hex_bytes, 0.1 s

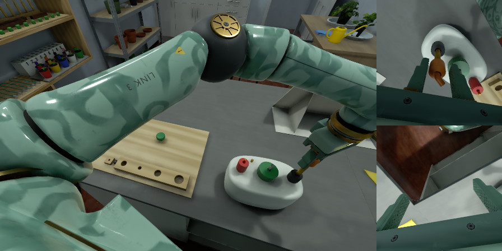R 368 408 -57, 0 100 0, -82 0 57, 110. L 319 372 217, -1 100 1, -94 -1 -34, 36. Base. Head 35 47. Camera 597, 0 74 68, 100 0 0

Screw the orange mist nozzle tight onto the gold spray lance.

8008008008008008000008037F5807800800800FFF800800800800800
